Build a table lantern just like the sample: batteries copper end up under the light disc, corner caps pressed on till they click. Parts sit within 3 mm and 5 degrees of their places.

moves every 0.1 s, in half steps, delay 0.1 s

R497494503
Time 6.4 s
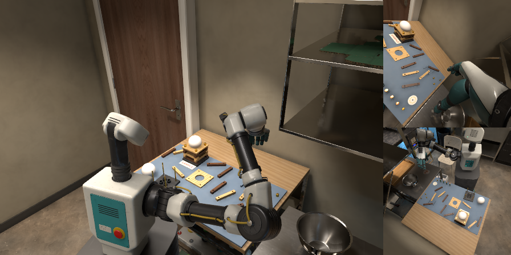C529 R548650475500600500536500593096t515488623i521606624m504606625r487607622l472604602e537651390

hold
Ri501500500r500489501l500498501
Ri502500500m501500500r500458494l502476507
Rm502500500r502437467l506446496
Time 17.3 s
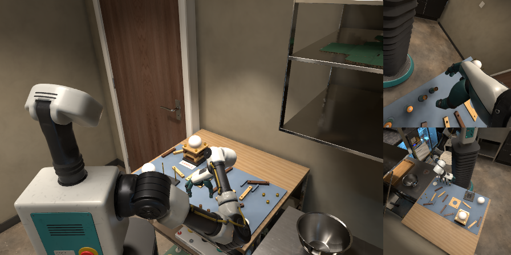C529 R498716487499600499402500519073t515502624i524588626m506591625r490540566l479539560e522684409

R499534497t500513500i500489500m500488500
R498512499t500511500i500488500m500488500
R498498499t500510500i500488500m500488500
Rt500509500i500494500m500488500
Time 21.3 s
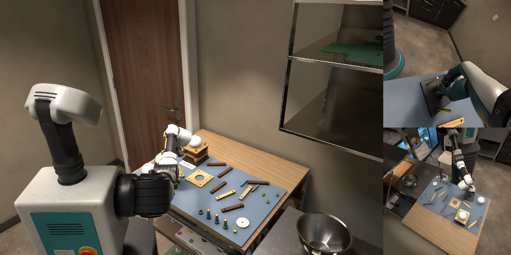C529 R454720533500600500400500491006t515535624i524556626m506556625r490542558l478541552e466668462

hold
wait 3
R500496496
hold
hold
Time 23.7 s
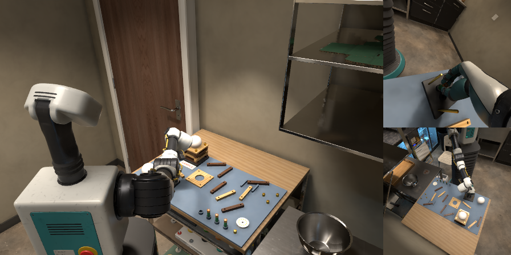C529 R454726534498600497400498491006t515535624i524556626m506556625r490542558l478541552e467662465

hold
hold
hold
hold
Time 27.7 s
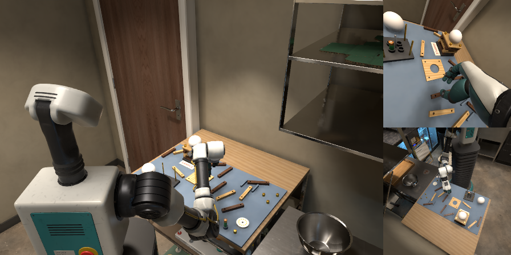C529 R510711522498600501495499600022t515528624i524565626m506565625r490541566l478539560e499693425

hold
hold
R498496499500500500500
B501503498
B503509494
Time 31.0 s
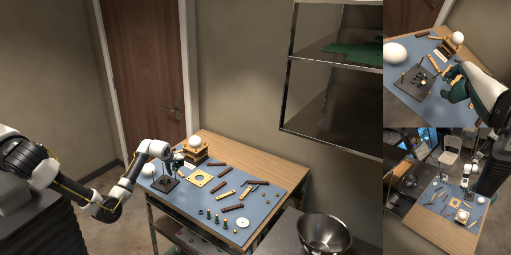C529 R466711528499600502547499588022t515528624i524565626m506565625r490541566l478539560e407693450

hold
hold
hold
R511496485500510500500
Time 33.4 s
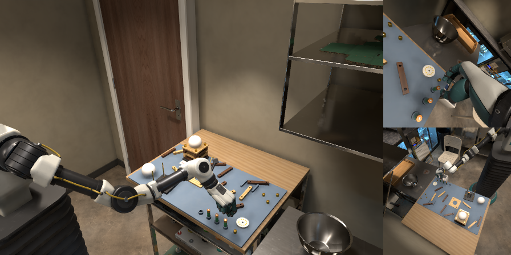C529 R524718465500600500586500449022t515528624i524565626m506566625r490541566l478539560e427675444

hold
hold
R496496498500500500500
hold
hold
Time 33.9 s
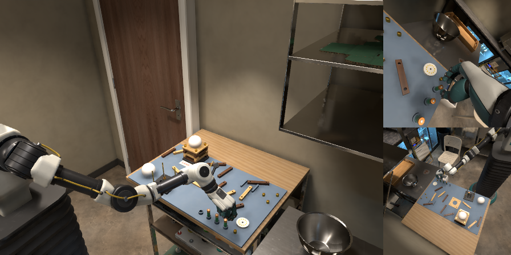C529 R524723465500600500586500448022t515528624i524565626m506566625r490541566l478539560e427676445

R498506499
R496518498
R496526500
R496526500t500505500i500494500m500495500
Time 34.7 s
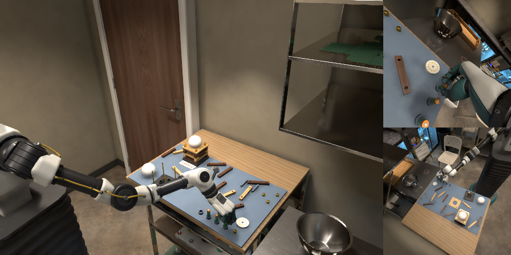C529 R524729465500600500585500448011t515533624i524559626m506560625r490541566l478539560e426676447

Rt500505500i500493499m500495500
Rt500502499i499497499m500499499
Rt500507497i499496498m500498498r500500499l501500499
R496484498t501509497m500497498r500500497l501500497
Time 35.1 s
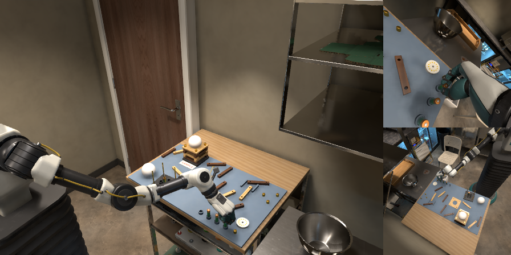C529 R524729465501600500585500448007t515534625i524554626m507557626r490541566l478539560e426676448

R498462499
R493430506m499496499r500500497l501500497
R483402514i498496499r500500497l501500498
R461400538500502500500l500500498
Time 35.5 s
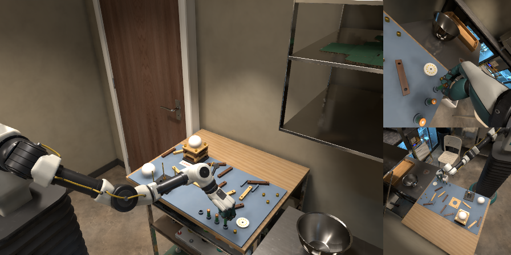C529 R523721465501600500585500448006t515536624i525555626m506558626r490541563l479539556e426676446

R436424566499506502500r500500497l500500498
R417458590499508502500
R409478602499510502500i499495498r500501498l500501498
R406488603499510502500
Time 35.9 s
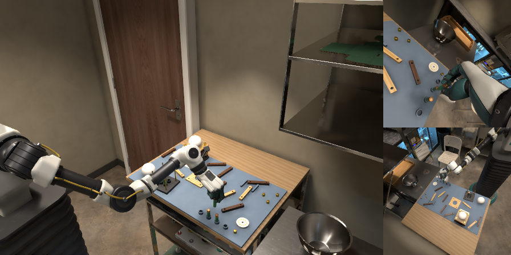C529 R511709478501600500583499445006t515536624i524555626m506557626r490540560l479539554e424678448

R406492603500510500500
R406492603500508500500r499501498l500501499
R405492602502508501500
R405490602501508503500
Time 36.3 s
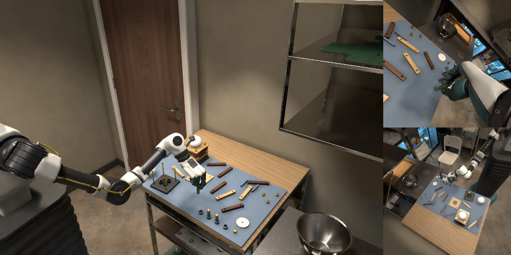C529 R492707501501600500579500439005t515536624i524554626m506557626r490542557l478541552e412683467

R405492602499510502500
R409490602500510500500
R407492601500508500500
R409494597500508500500
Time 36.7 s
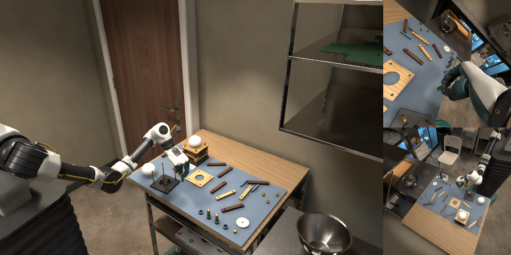C529 R474706521500600500575500434005t515535624i524554626m506557626r490542557l478541552e400682483

R410498596499510502500
R425516581500508500500
R446544557
R469564530502502501500
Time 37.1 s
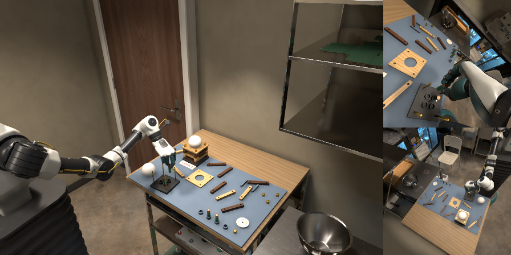C529 R461708536500600499572499430005t515535624i524554626m506557626r490542557l478541552e392677493

R486562511
R495544502
R496522498
hold
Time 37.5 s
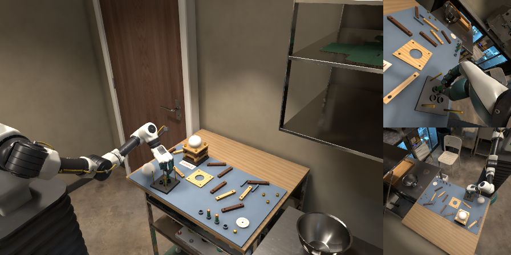C529 R458719539500600500571500430005t515535624i524554626m506557626r490542557l478541552e390678494

hold
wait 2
R498496499
R498498499498500499500
R497500501497500497500t500507498i499496499m500495498
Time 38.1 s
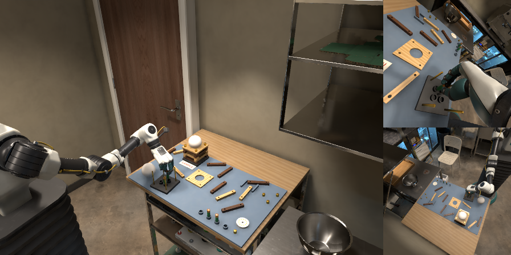C529 R458720539500600500571500430005t515535624i524554626m506557626r490542557l478541552e389678494

R495502502495500496500
R495504502495500496500
R497506501495500496500
R498506499
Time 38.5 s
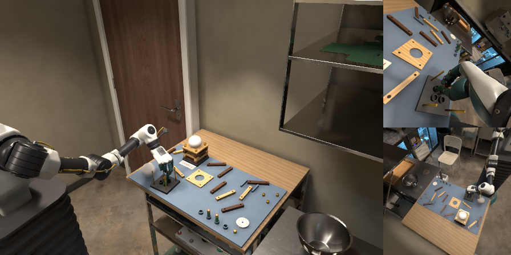C529 R458721539502600497571496430005t515535624i524554626m506557626r490542557l478541552e389677495

R498506499
R498506499
R498508499
R496496498
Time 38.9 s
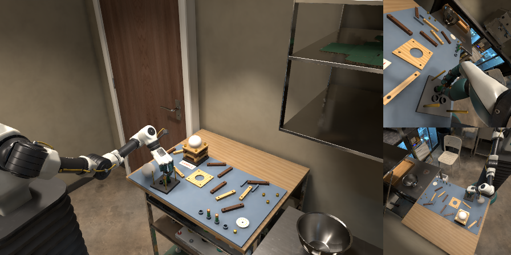C529 R458723539503600497571495430005t515535624i524554626m506557625r490542557l478541552e389677495

hold
hold
hold
hold
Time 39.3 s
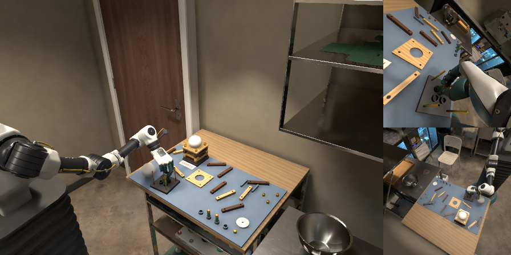C529 R458723539503600497571496430005t515535624i524554626m506557625r490542557l478541552e389677495

hold
R496490498
R498486499
R498482499
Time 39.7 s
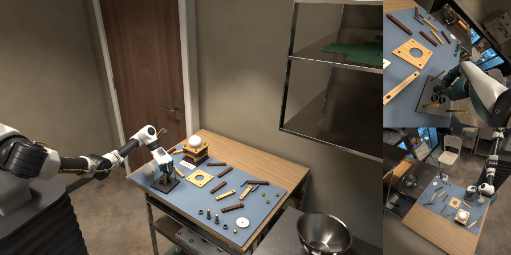C529 R458722539503600497571496430005t515535624i524554626m506557626r490542557l478541552e389677495

R497482501503502499500
hold
R496492498
hold
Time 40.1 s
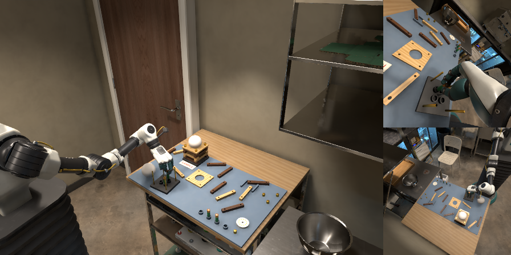C529 R458720539503600498571496429005t515535624i524554626m506557626r490542557l478541552e389677495

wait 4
R499496502
hold
hold
hold
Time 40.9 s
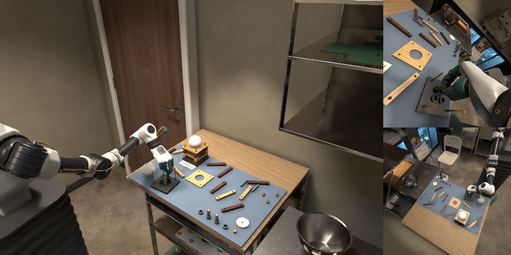C529 R458720540503600498571496429005t515535624i524554626m506557626r490542557l478541552e389677495

hold
R496500498499500497500
R496504498500498496500
R495506498500498496500
R496506498502498495500
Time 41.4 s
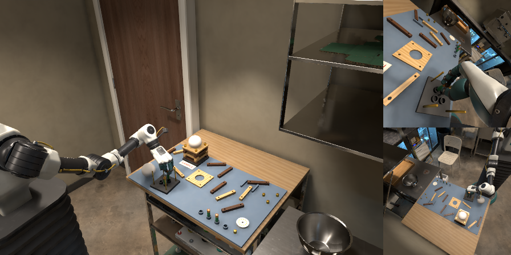C529 R458721539505600497571495430005t515535624i524554626m506557626r490542557l478541552e388678495

R496506498502500496500
R496508498
R498506499
R498506499
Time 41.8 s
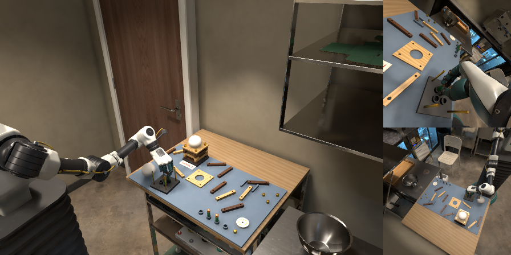C529 R458723539507600498571494430005t515535624i524554626m506557626r490542557l478541552e388679494

R498506499
R496506498
R496508498
R496506498
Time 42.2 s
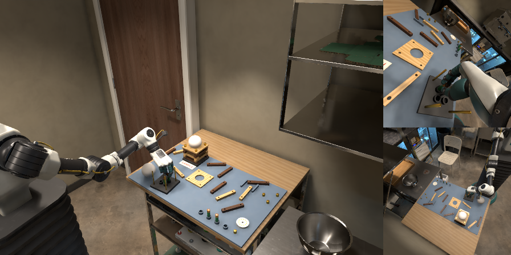C529 R458725539506600498571494430005t515535624i524554626m506557626r490542557l478541552e388679494

R497502501
hold
hold
R496496498
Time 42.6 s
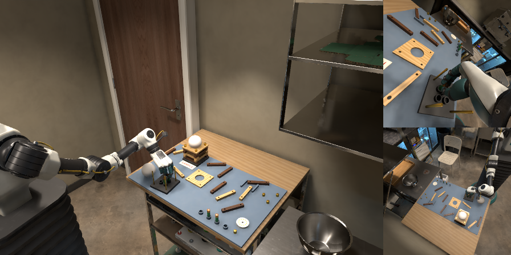C529 R458726539506600498571494430005t515535624i524554626m506557626r490542557l478541552e388679494

hold
hold
Rt500504499i500498499m500498499
R498494499t501500500i500499500m500499500
R498492499t500498500i500502500m500502500
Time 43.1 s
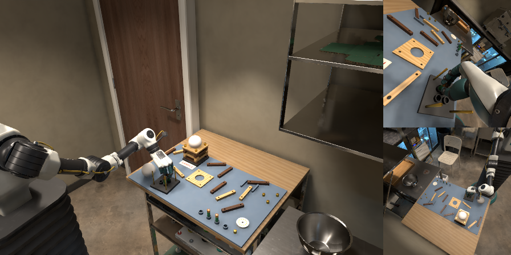C529 R458726539506600498571494430006t515535624i524555626m506557626r490542557l478541552e388679494

R498488499t500496500i500504500m500504500
R498472499t500496500i500505500m500505500
R499448497t500501500i500501500m500500499r500500501
R503414493t500496500i499508500m500505500r500500502l500499502
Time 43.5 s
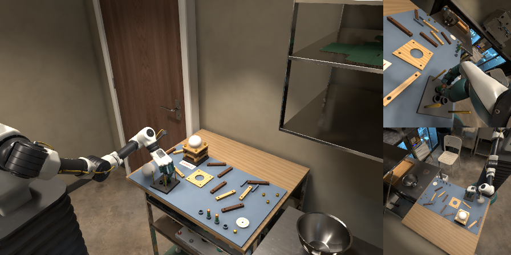C529 R459721539506600498571494430014t515531625i524559626m506561626r490542557l478541552e388679494

R513394480t500497500r501497504l500498505
R537404451r500499506
R560436424499498502500r500500504l500500503
R578474403500498504500r500501503l501501503
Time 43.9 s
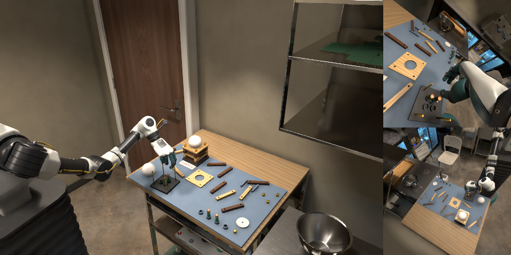C529 R463705533507600498571494430022t515528625i523566626m506565626r490540562l478539557e391678493

R584498399500496504500r500500502l501500502
R585512396r500500502
R585514397501498503500l500499501
R583514397501498503500r500500501l500500501
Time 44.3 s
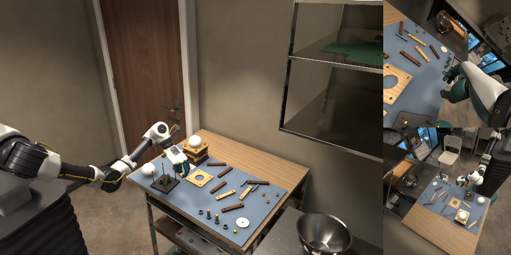C529 R480706514504600499573496431023t515528625i523566626m506566626r490541565l479539559e402682481

R583512397
R582512398500498500500
R585512397502498501500
R585512397501496503500
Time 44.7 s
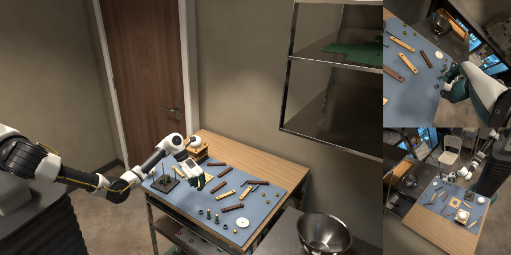C529 R497709494502600499574498432023t515528625i523566626m506566626r490541566l478539560e414683465

R582516398
R569526413
R555540430500498500500
R529548460
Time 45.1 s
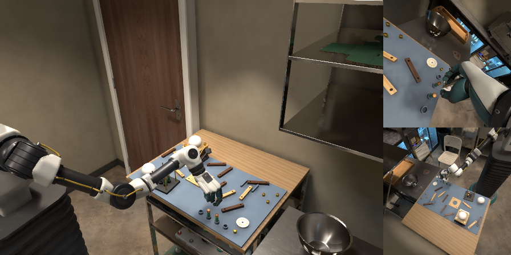C529 R513715474500600500575500434023t515528625i523566626m506566626r490541566l478539560e424678451

R509546484
R496532498
hold
hold
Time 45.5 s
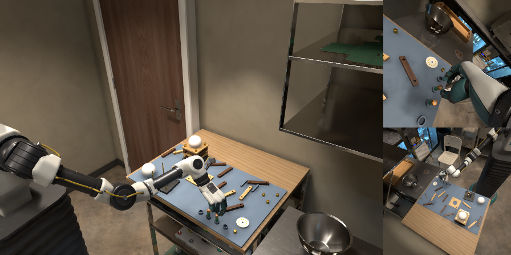C529 R515722472500600500575500434023t515528625i523566626m506566626r490541566l478539560e423678451

hold
R496506500
R496518500
R496528500
R497528501t500506500i500493500m501494500
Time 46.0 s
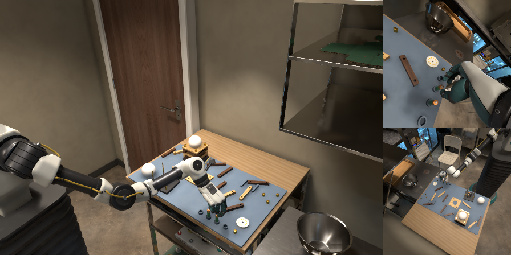C529 R515725472500600500575500434023t515528625i523566626m506566626r490541566l478539560e423679452

R497520501
R497508501i500493500m500494500
R496500498t500505499i500493499m500494499
Rt500505500i500493500m500494500
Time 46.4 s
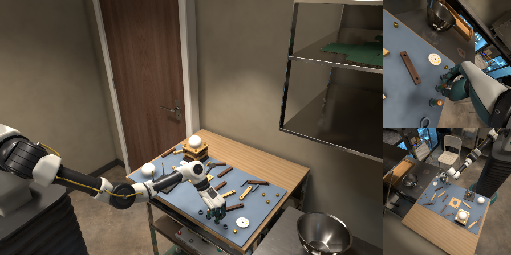C529 R515729472500600500575500434011t515533625i523559626m507560626r490541566l478539560e422679453

Rt500500499m500494500
Rt500504499i500498499m500499499l500500499
Rt501509497i499497498m499498498r500500497l501500497
R496484498
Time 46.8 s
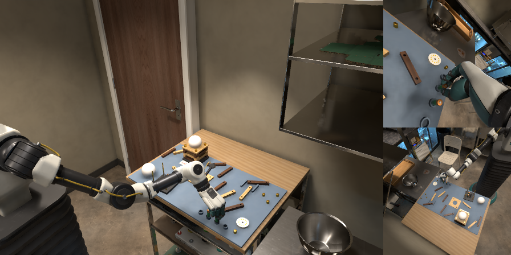C529 R515729472500600500575500434008t515533625i524555626m507556626r490541566l478539559e422679453

R496460498t501510497i499496498m500496498r500500497
R495428502t501508498i499495498r500500497l501500498
R490398509l500500498
R478388521500494500500r500500497l500500498
